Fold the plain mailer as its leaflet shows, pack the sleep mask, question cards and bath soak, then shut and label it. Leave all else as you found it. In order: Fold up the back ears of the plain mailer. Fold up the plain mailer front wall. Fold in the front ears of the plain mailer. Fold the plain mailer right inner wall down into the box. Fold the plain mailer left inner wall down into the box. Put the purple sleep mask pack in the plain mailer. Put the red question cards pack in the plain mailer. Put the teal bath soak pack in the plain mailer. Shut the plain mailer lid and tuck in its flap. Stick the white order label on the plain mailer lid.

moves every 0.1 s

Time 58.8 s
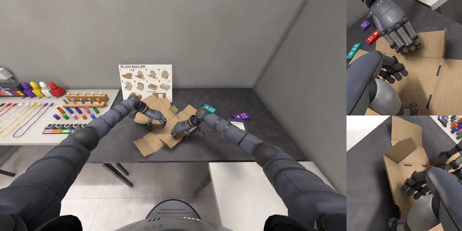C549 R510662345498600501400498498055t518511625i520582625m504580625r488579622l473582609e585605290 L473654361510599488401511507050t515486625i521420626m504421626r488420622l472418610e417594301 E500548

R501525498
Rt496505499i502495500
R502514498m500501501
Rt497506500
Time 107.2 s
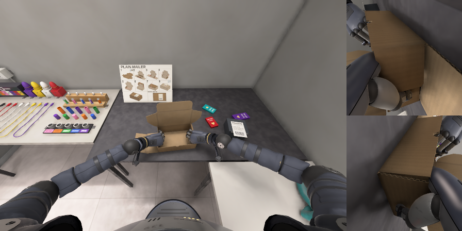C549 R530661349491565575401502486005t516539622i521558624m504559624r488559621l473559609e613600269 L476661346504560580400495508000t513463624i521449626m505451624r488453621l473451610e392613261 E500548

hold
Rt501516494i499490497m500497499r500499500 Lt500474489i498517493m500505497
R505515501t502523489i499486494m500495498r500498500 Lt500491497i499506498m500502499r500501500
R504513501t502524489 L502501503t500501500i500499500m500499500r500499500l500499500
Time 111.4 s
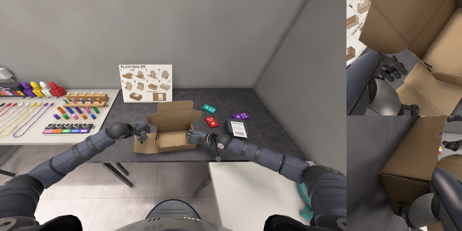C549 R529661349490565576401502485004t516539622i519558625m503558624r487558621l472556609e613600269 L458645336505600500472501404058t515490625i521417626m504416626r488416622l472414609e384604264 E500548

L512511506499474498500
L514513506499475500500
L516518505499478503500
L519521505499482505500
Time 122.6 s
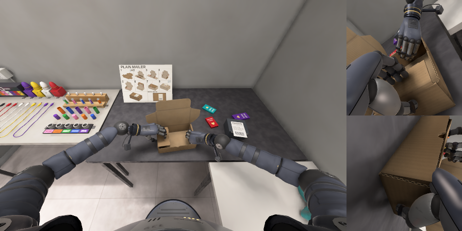C549 R529662349494564577401508486004t516539622i519558625m503558624r487557621l473556608e612603267 L479649336540591509411541481044t515483624i521423625m504424625r488423621l473421610e388604270 E500548

L508509503493500531500
L505510503494499528500
L503509503495499523500
L501505502497499513500
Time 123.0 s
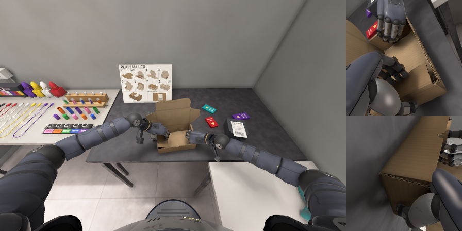C549 R529662348494564577401508486004t516539622i519558625m503558624r487557621l473556608e611603267 L479653336498600500402498478044t515483624i521424625m504423626r488423621l473421610e393596285 E500548

hold
Lm500501500
L501501502
hold
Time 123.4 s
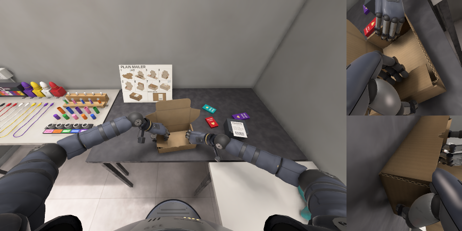C549 R529662349494564577401508486004t516539622i519558625m503558624r487557621l473556608e611603267 L479653336497600500403497478044t515483625i521424625m504423625r488423621l473421610e394595286 E500548

hold
L501502502
L501502502500501500500i500504500r500504500l500502500
L498505505507503499500i500505500r500505500l500503500
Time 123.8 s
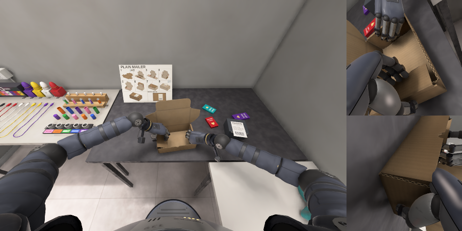C549 R529662349494564577401508486004t516539622i519558625m503558624r487557621l473556608e611603267 L479653336497600501402498479043t515483625i521426625m504423625r488425621l473422610e394596286 E500548

L496509508514504498500r500505500l500503500
L494511508517505498500t500498500i500499500r500504500l500505500
L494511508516506499500t500492499i500503499m500502499
L494511508514505500500l500503500
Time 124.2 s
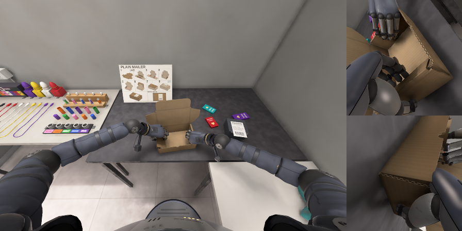C549 R529662349494564577401508486004t516539622i519558625m503558624r487557621l472556608e611603267 L477656340501597522401504486041t515480624i521425625m504424625r488430621l473427610e391597281 E500548

L495510507513504501500t500494499i500505500m500503500r500501500l500502500
L496510505512504501500t500496499i500505500r500502500l500502500
L497509505511503502500m500502500r500502500l500503500
L497508504508503502500t500497500i500505500m500502500r500503500
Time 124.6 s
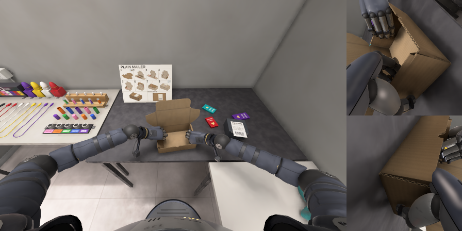C549 R529662349494564577401508486004t516539622i519558625m503558624r487557621l473556608e611603267 L476660342501591541400505493031t516473623i521428625m504427625r488432621l473430610e389599277 E500548

L497508503506502502500i500506499
L497508503505502503500t500497500m500502500
L497508503505502503500t500497500i499507499
Lt500496499i499507499m500502499
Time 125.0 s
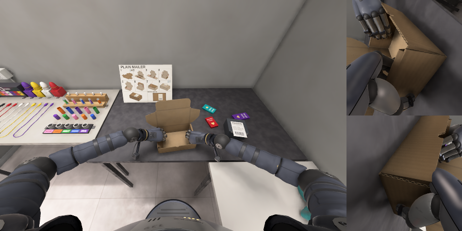C549 R529662349494564576401507486004t516539622i519558625m503558624r487557621l473556608e611603267 L475661343501587549400503497026t516470623i521428625m504429625r488434621l473431610e389600276 E500548

Lt500494498i500510498m500504499r500502500l500503500
Lt500493498i500511498
Lm500503500
Lt501493498i500511498r500501500
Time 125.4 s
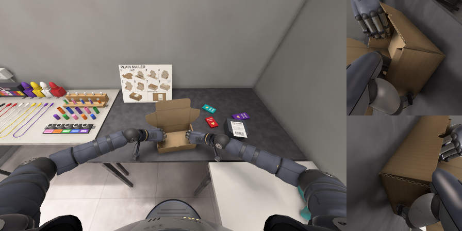C549 R529662349494564576401507486004t516539622i519558625m503558624r487557621l473556608e611603267 L475661343501587549400503497021t516467622i521430625m504432624r488435621l473434610e389600276 E500548

Lt501492498i500512498m500503500r500501500l500501500
Lt501490497m500503499r500502500l500502500
Lt501489497i499513497m500504499
Lt501488497i499514497m500504499r500502500l500502500
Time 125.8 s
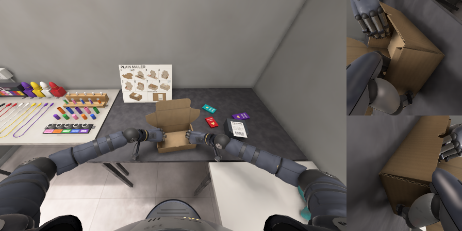C549 R529662349494564576401508486004t516539622i519558625m503558624r487557621l473556608e611603267 L474662343500587549400502497017t515465622i521432625m504434624r488437621l472435610e389600276 E500548

Lt502487496m500504499
Lt502486495i499515496m500505499r500502500l500502500
Lt503484495i499516496m500505499
Lt503484494m500505498r500502500l500502500
